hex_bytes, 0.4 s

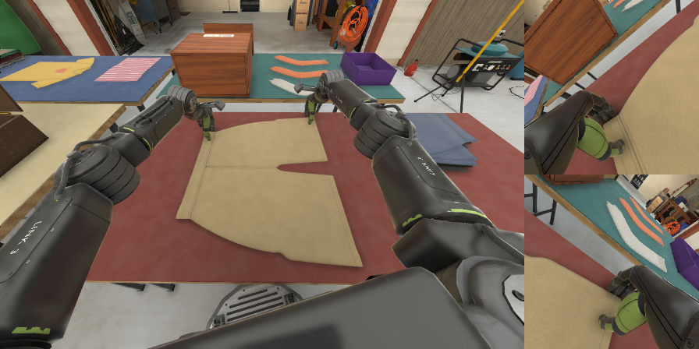R 210 441 703, 0 100 0, 0 0 100, 46, tips 15 16 124, 21 77 126, 4 77 126, -12 78 122, -27 80 109. L -214 441 591, 0 100 1, 0 1 -100, 45, tips 15 -17 124, 21 -77 126, 4 -78 125, -12 -78 122, -28 -80 109. Base. Head -14 50. Camera 1242, 0 77 64, 100 0 0

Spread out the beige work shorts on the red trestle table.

80580882580080080086F8008008008008008008008008008008008008008008007FD80082880080080085F800800800800800800800800800800800800800800800800800800800800
